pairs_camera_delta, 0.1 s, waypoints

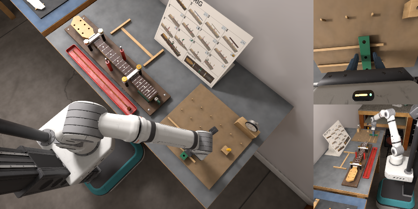R 154 196 848, 2 30 95, 69 68 -23, 43. Camera 891, -2 -31 -95

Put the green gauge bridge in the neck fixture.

position x=+0 y=+0 z=+0 grip=-40
